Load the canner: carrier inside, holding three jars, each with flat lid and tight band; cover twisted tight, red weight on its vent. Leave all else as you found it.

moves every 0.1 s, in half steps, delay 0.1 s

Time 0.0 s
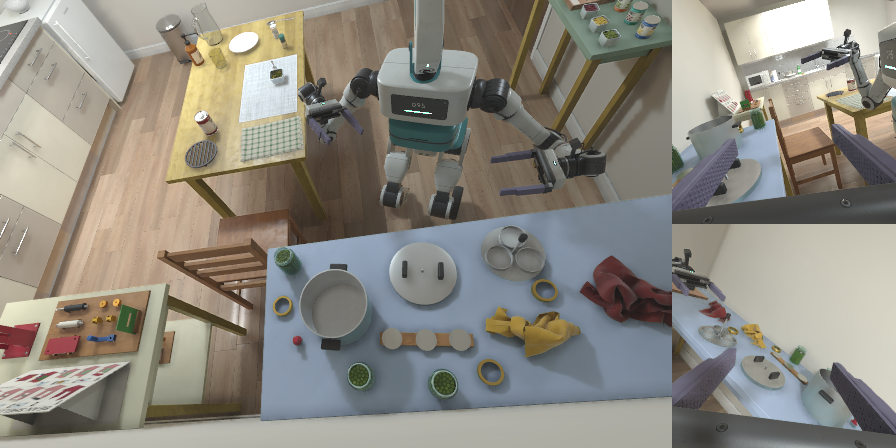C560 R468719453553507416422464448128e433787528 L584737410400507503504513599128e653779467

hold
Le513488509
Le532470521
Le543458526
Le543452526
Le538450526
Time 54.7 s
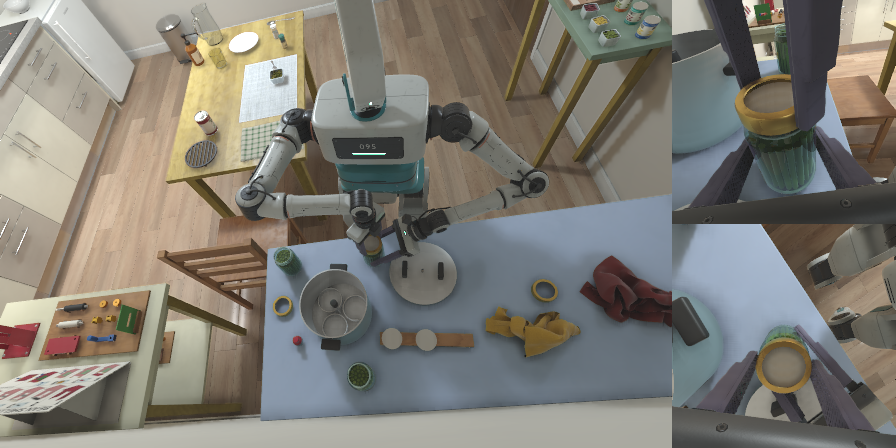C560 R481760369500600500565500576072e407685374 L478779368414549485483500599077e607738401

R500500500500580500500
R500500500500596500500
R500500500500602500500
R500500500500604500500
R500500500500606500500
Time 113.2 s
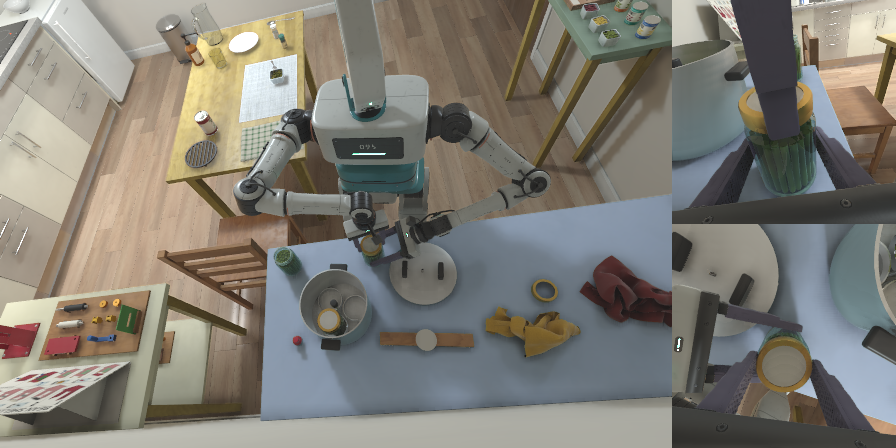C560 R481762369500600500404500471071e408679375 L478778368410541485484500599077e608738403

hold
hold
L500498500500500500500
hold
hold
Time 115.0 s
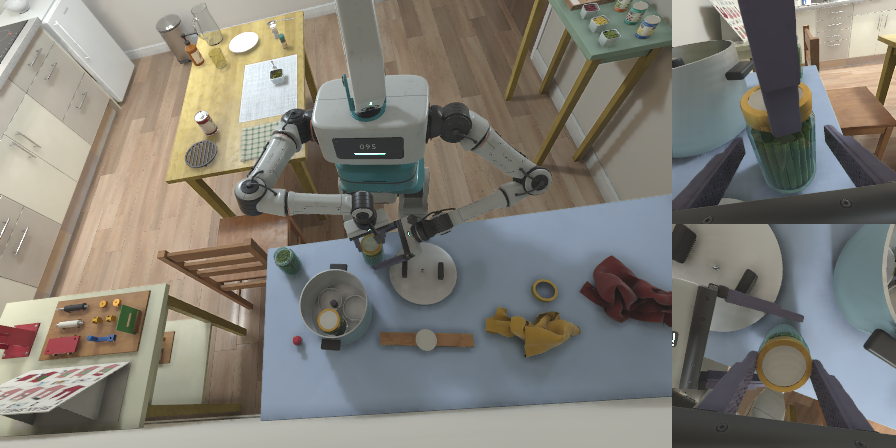C560 R481762369499600500405499469071e408679375 L480777369410541486484500599108e611734403

R492454497498510499500 L545480509
R483434496500518500500 L542480509
R472416491500526500500 L532484507
R465412488500532500500 L519490503
R463412487500534500500 L509496501
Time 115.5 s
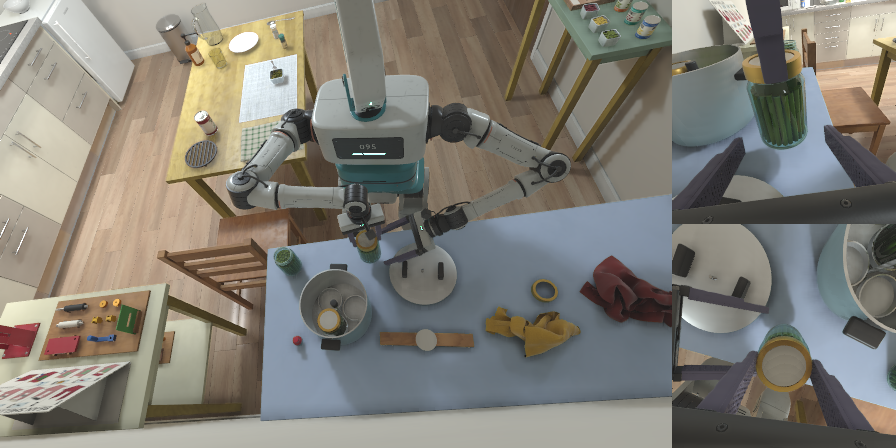C560 R477747368500600501401500484071e402671379 L490772371410541486485499599108e619722405

R463414490500536500500 L502498501
R463414490497536501500
R462416489497536501500
R463416487500536500500
R463420483500536500500
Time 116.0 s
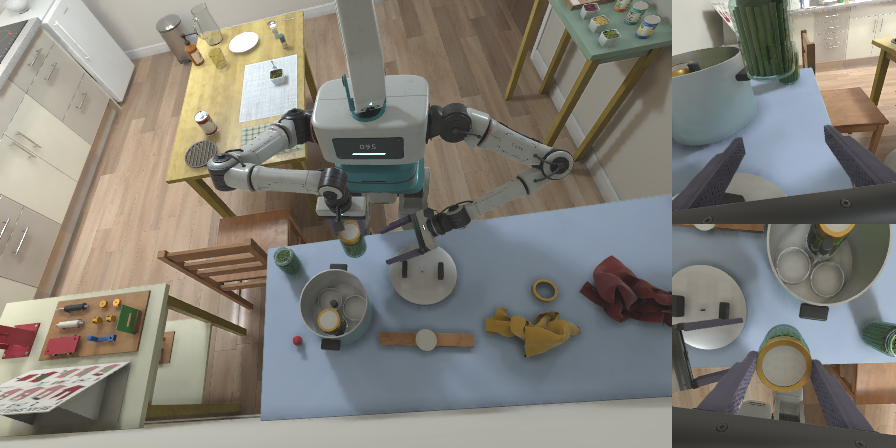C560 R467727365500600500401500515071e395662386 L491772371410541486485499599108e619721405

R465436469500536500500
R466454453500536500500e494480516
R466474436499536502500
R469488421497536501500
R477500417497536501500
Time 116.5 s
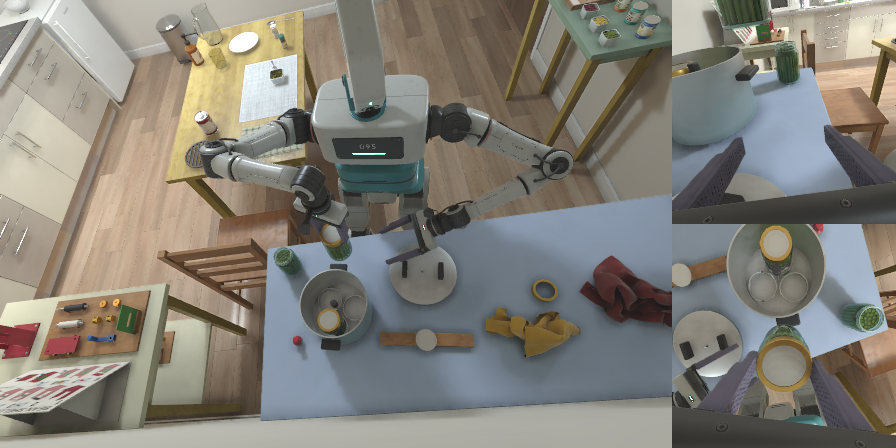C560 R456712353500600501414499551071e393657390 L491772371410541486485499599108e619721405

R485504418500536500500
R508510421500536500500
R527518424497536501500
R538522429497534501500
R543522437497532501500
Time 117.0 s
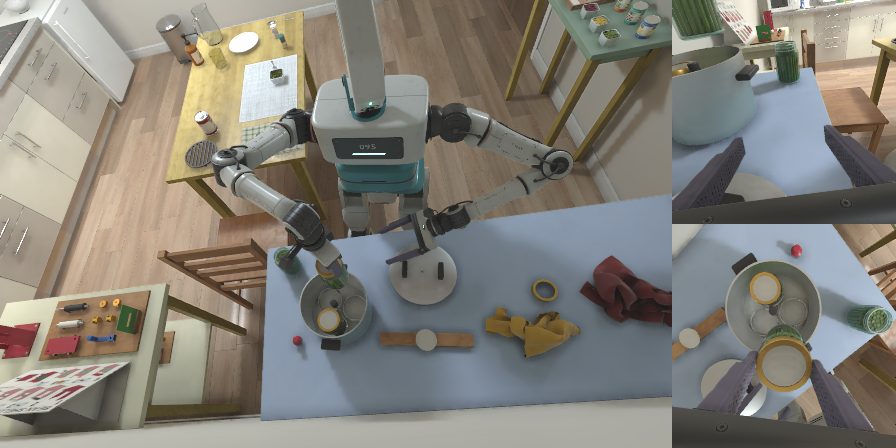C560 R456715333500600501434499575071e403659384 L491772371410541486485499599108e619721405

R535516451499524502500
R526510469500514500500
R512502486498506499500
R504498498
hold
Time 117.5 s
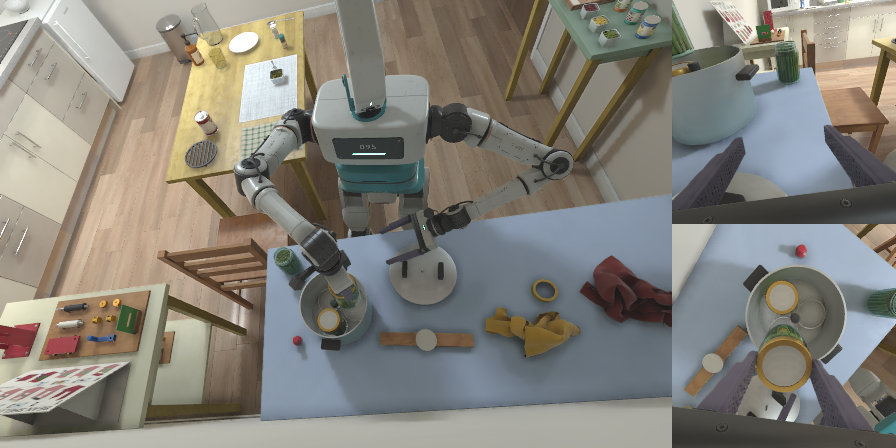C560 R463720321500600500450500586071e415662378 L491772370410541486485499599108e619721405

R502496501500500500500
hold
hold
L501500503
hold
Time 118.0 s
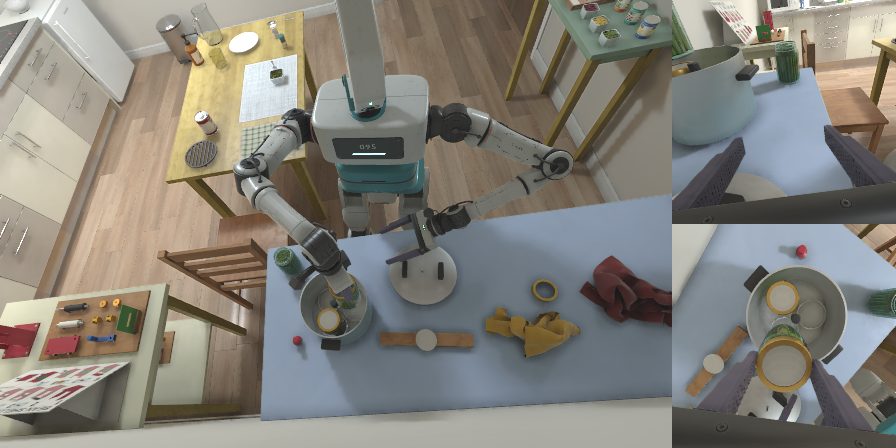C560 R463720321500600500450500586071e415662378 L491772371410541487485499599108e619721405

hold
hold
R501500503
R501508503
R501518503
R501526503
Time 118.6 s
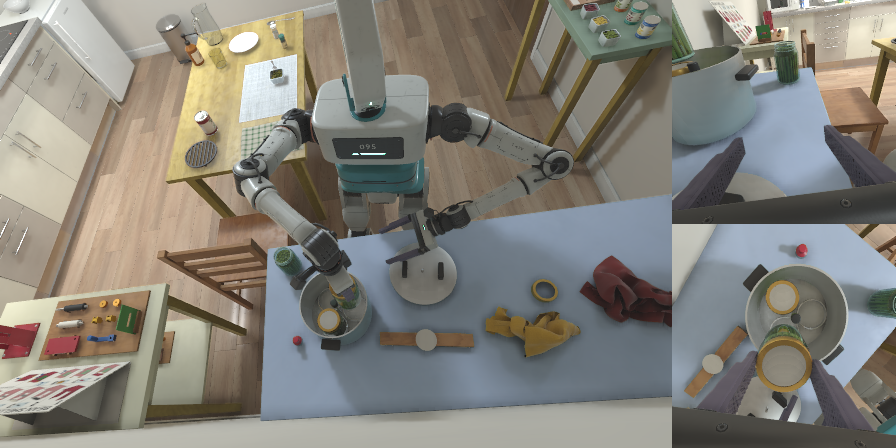C560 R464723322500600500450500586071e414663378 L491772371410541487485499599108e619721405

R501536503
R500546500
R499556502502500501500
R499562502
R502564501
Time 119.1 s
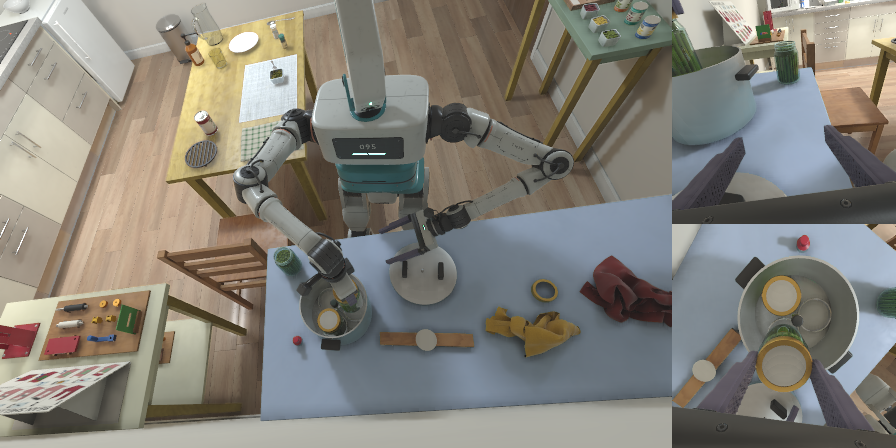C560 R464738322500600501449499586071e412670376 L491772371410541487485499599108e619721405

R500562500
R499558502
R499550502
R502538501
R502526501
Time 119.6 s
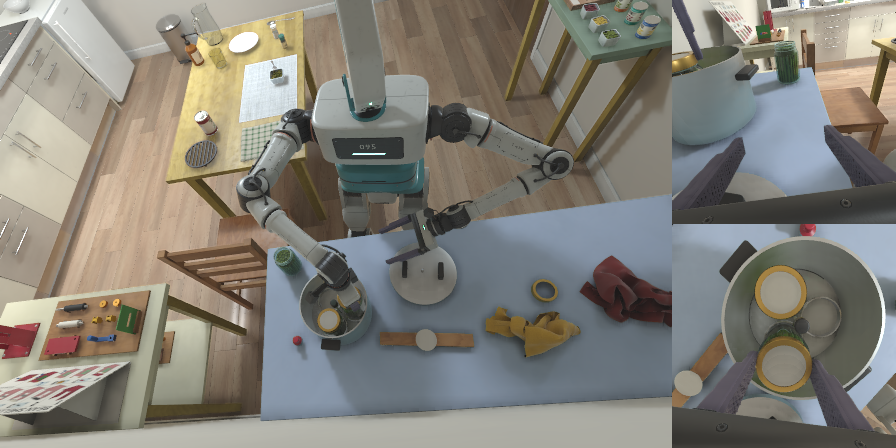C560 R464753322500600501450499586071e411676374 L491772371410541487485499599108e619721405

R502518501
R500514500
R500514500
R500514500
R501510503
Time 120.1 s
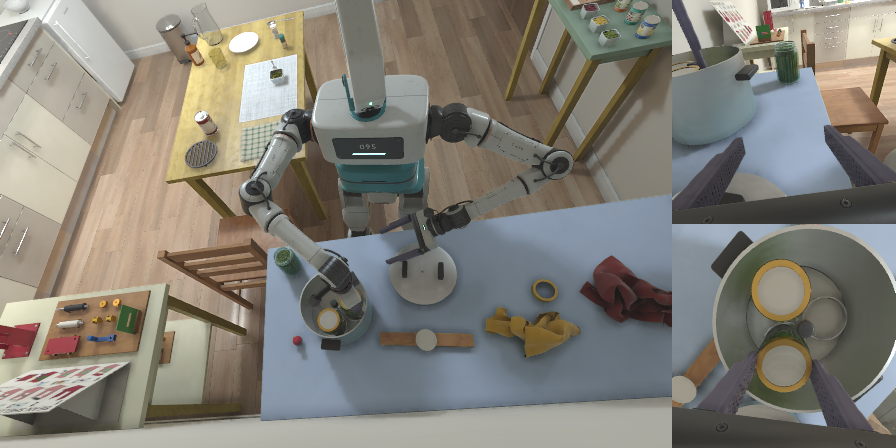C560 R464759322500600501449499586071e411680374 L491772371410541486485499599108e619721405

R499502502
R500498500
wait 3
R499502502500500500515
hold
hold
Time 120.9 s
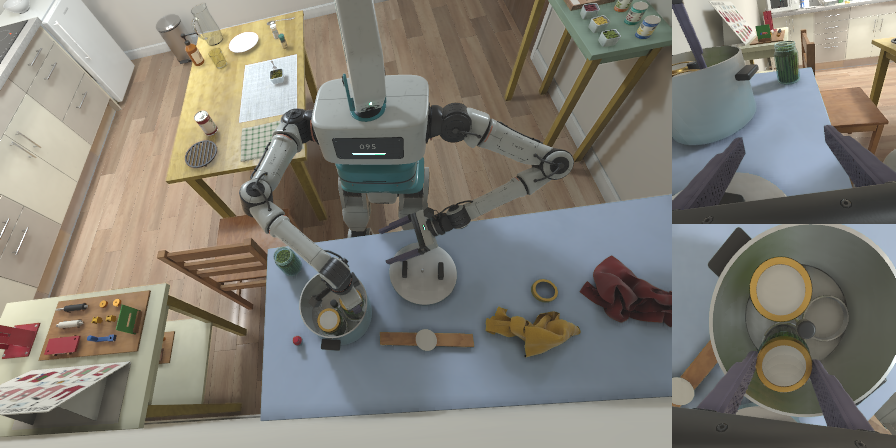C560 R464760322500600501450499586071e411681374 L491772371410541486485499599108e619721405

hold
hold
R500500500
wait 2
R500492500 L487490501499500497500
R500480500 L470476501
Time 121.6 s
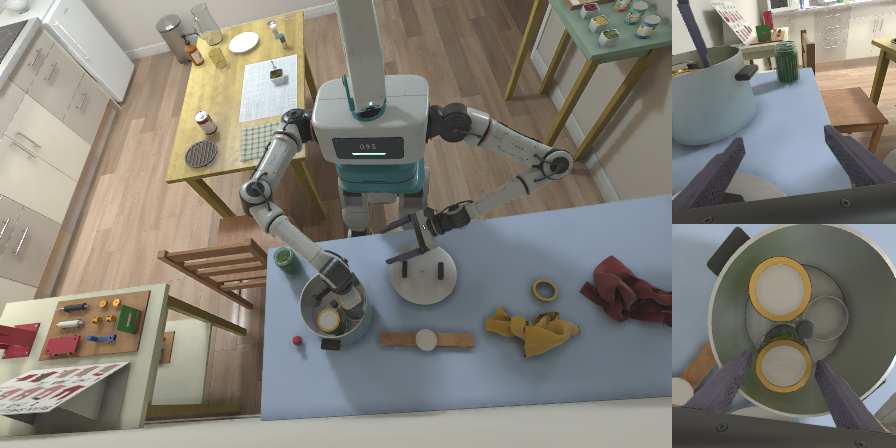C560 R464760322500600501449499586086e411680374 L491772371410541486485499599108e619722405

R500462500e501474506 L448460499499500497500
R500448500 L430448496501500496500
R500434500 L421438492502500494500
R500422500 L417436490502498494500
R500412500 L416436492502498494500e402556431
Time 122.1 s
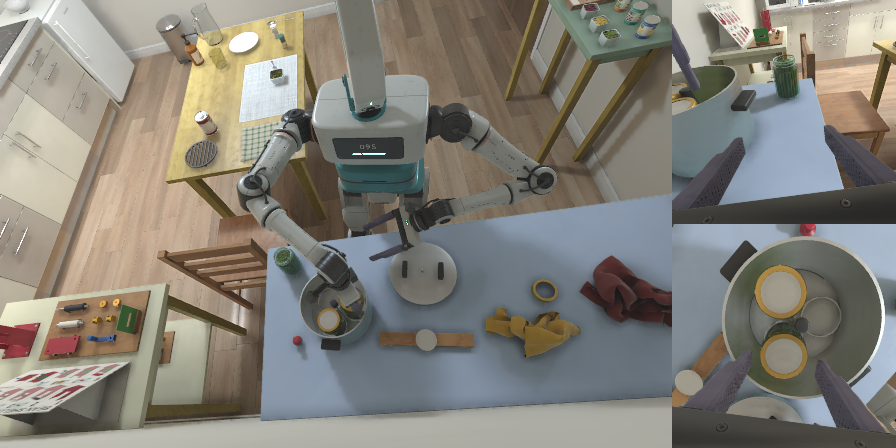C560 R464747322500600501449499586086e411672375 L474759370412545487485500599108e603739395

R500406500 L417434495501498496500e393538423
R500408500 L417436497501500496500
R500416500 L417438497502500494500
R500436500 L416436496500500493500
R500460500 L416438496499500494500
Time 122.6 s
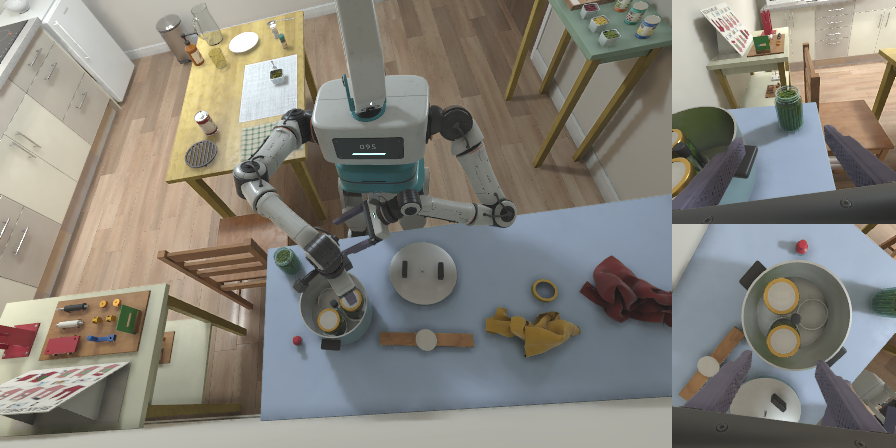C560 R464725322500600501449499586086e414664378 L453743369414549487484499599108e578744378

R500482500 L418452496501500496500
L424474495502500494500
L433514496501500496500
L442554497501500496500
L446580497501500496500
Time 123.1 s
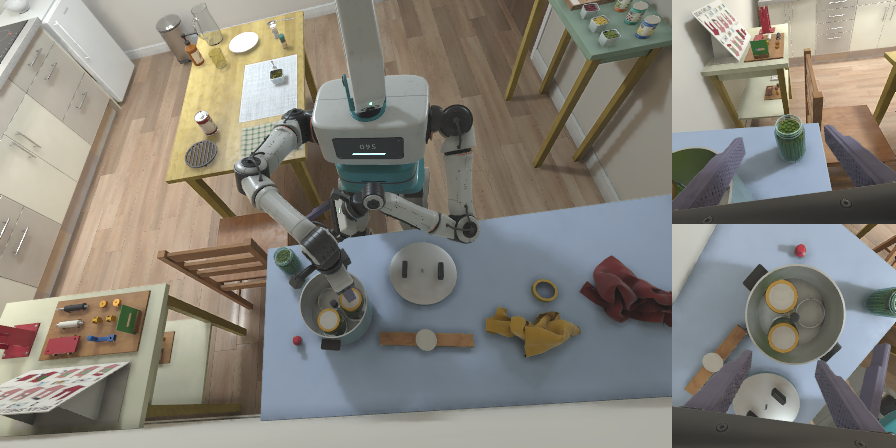C560 R464719322500600501449499586086e416662378 L430736368417554487484500599108e548740368

L449592497501500496500
L451594498501498496500
L455588499501498496500
L467568499
L481546499
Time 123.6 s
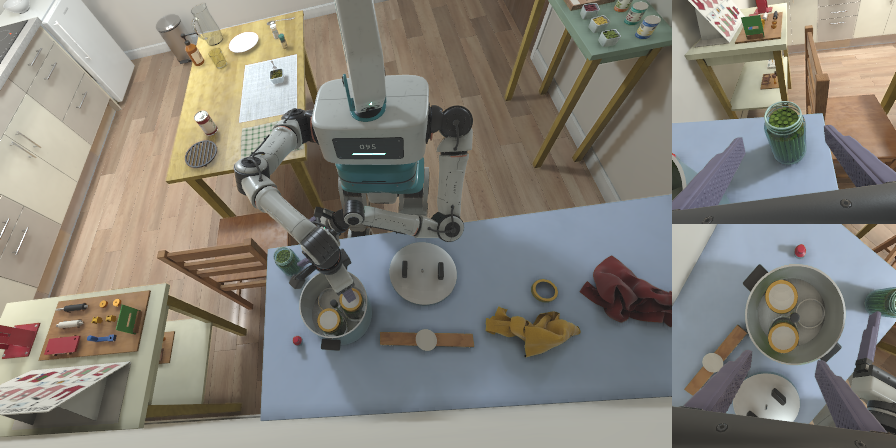C560 R464719322500600501449499586086e416662378 L417757367420558487484500599108e541745374

L493522500500500500500
L498506499
hold
L500500500
hold
L494506498
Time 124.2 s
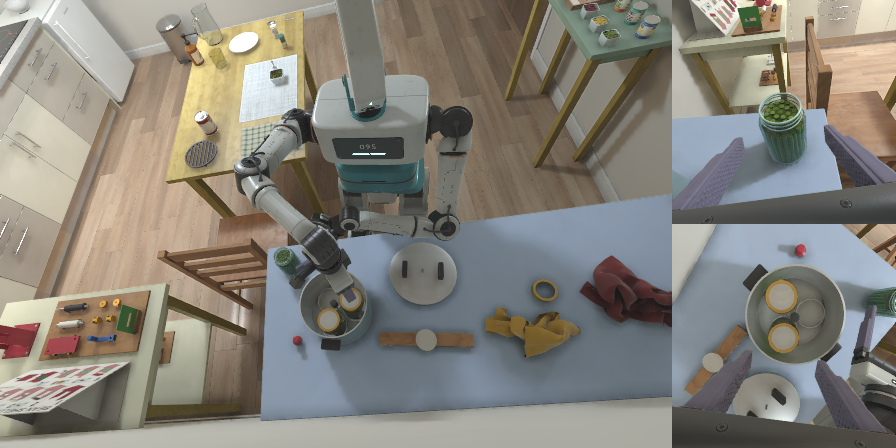C560 R464719322500600501449499586086e416662378 L415763367420559487483500599108e540747376

L485512497
L472522495
L461528493
L457532493
L458530494
